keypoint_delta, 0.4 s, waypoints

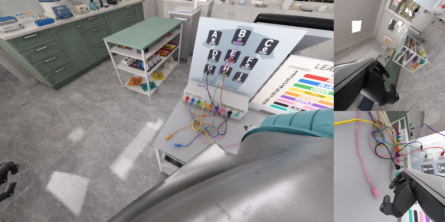R 458 548 258, 48 85 21, -41 0 91, 13, tips 17 28 106, 17 67 107, 7 43 74. L -488 416 53, -25 83 49, -3 50 -86, 13, tips 18 -27 107, 17 -67 108, 7 -43 74. Base. Head -33 52. Camera 597, 0 79 62, 100 0 0

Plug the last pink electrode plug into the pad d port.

R502555502501500499495500506t501500500i501500500m500500499 L500500500500497504500501496t500500500i500500500m500500500 B500500500 E500500
